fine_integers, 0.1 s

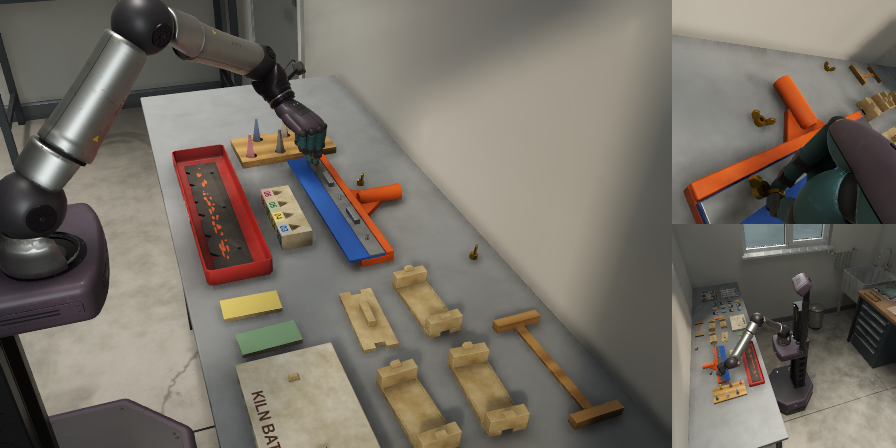R 609 207 899, 5 -9 -99, 59 -80 10, 0, tips 15 39 124, 17 53 126, 7 45 63, -10 42 56, -22 42 51. Base. Camera 250 -1001 1578, 27 78 -56, 95 -32 1
60928,20735,89923,28945,9402,356,0,1528,3907,12404,1654,5292,12585,672,4471,6270,-1047,4243,5600,-2189,4164,5116,0,0,0

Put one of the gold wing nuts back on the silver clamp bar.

60824,20886,89735,29549,7498,318,0,1660,4938,12093,1831,4026,12085,674,4472,6258,-1069,4269,5563,-2121,4085,5133,-2,-6,0
